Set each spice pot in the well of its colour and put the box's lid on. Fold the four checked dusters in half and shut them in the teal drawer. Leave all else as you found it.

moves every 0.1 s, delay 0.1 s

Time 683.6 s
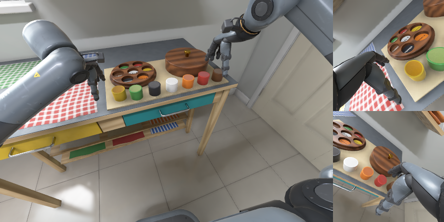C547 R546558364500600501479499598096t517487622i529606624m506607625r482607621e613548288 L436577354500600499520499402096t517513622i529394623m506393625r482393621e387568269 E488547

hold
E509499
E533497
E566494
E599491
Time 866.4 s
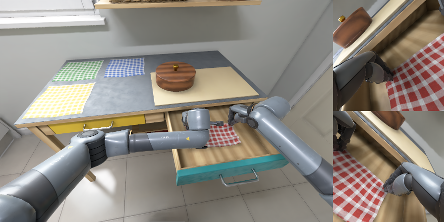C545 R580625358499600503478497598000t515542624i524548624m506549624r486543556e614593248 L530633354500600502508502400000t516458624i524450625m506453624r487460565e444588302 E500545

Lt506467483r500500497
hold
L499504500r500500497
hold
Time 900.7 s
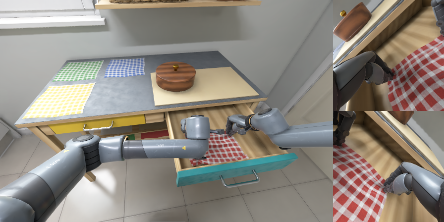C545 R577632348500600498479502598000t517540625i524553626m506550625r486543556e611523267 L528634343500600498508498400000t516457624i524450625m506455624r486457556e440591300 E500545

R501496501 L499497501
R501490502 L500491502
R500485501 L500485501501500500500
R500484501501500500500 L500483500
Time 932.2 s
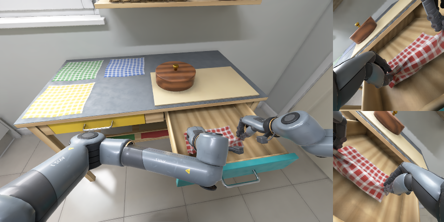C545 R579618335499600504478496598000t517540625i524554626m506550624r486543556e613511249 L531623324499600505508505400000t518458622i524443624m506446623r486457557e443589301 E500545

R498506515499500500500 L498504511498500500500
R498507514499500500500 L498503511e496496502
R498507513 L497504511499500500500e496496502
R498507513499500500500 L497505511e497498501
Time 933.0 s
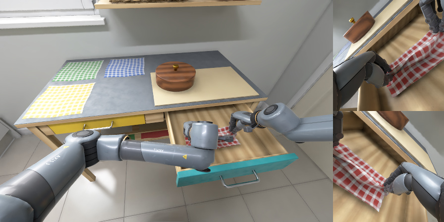C545 R577625346500600499478501598000t516541625i524554626m506550625r486543556e609515264 L529627333500600501508501400000t518458622i524443624m506446623r486457557e440588301 E500545

R499503506 L499502504
hold
hold
L500500500
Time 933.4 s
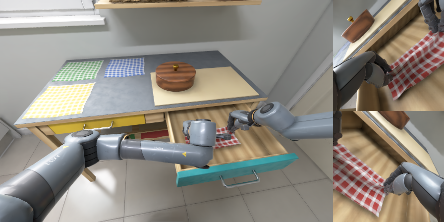C545 R577626349500600500478500598000t516541625i524554626m506550625r486543556e608517266 L528628335500600500508500400000t518458622i524443624m506446623r486457557e440588301 E500545

hold
R500501500
hold
R500501500 L500501500
R500503500 L500503499
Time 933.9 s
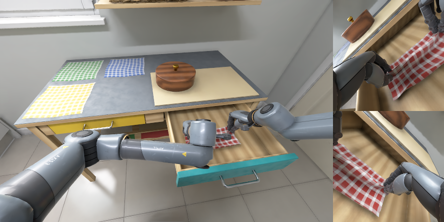C545 R577626349500600500478500598000t516541625i524554626m506550625r486543556e608517266 L528628335500600500508500400000t518458622i524443624m506446623r486457557e440588301 E500545

R500505499 L500505499
R500507499 L500507499
R501509499 L500508499
R501509499 L500508499
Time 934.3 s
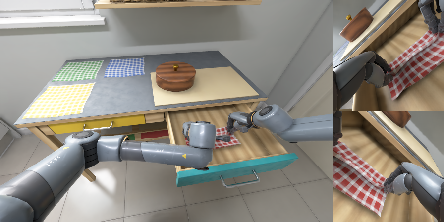C545 R577629348501600500478500598000t516541625i524554626m506550625r486543556e609519267 L529631334500600500508500400000t518458622i524443624m506446623r486457557e440589301 E500545

R500508499 L500507500
R500506499 L500505500
R500504499 L500503499499500500500
R500502500
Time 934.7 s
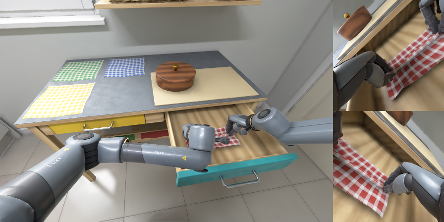C545 R577632348500600500478500598000t516541625i524554626m506550625r486543556e610521268 L529633334500600500508500400000t518458622i524443624m506446623r486457557e440590300 E500545

hold
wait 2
Rt505533484i498480492m500487492r500500501 L499501501t503478490i499513495m500509496
R500502501t502516492i500494497m500498496r500499504 L499501503t501496498i500500499m500496500r500502504
R500502503t501493499i501508499m500513500r500498508 Lt499519502i502484501m500481502r500502507
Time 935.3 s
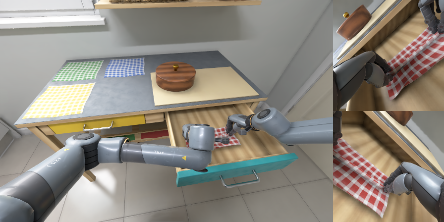C545 R577632348500600500478500598000t516540625i524553626m506550624r486543557e610522268 L529633334500600499508499400000t518458622i524442624m506446623r486457557e440590300 E500545

R500502504t501485499i501515499m500517500r500500507 L500500503t499530502i502478501m500475502r500501507
R500501503t501483499i502517499m500519501r500500506 L500500504t499530502i502476500m500478501r500500506
R499501503t500486500i501515499m500510501r500499504 L500500504t500516500i502482499m500484500r500501504
R499500503t500490500i500505500m500503501 L499501503t500507499i501490499m500489499
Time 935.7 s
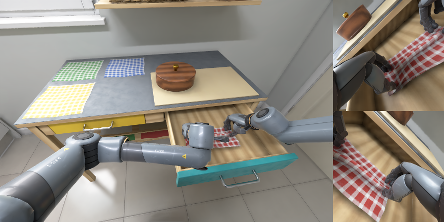C545 R577632350500600500478500598024t517527623i525567625m506569624r487542565e609522269 L528633336500600499508499400047t517484624i527420625m506422624r487459565e440589300 E500545

R499500503 L499500503t500504500i500500501m500493500
R499500502t499496500m500499500 L500500503i500504501m500501500
R500501501t499499500i500499500 L500500504t500498500i500501500m500500501
Rt500504500i500499500m500498500 L500500503t500489500i500503500m500503500r500500499
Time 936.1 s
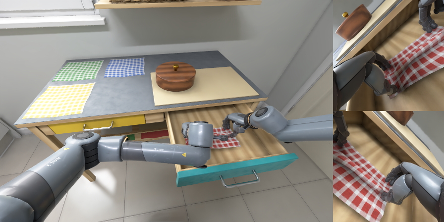C545 R577632351500600500478500598032t517520623i526570625m506569625r487540567e609522269 L528633337500600499508499400058t517490623i527417625m506415624r487460567e440589300 E500545

R500502500t501512498i500496499m500495498r500500498 L500500503t501480498i500506500m500506499r500500497
Rt501520496i499492498m500492497r500500497 L500500503t502474495i499511499m500511498
R500501500t501519495i499492498m500492497 L500500503t501483497r500500497
Rt501509498i500495499m500496499r500500497 L500500504t500494500m500505500r500500497
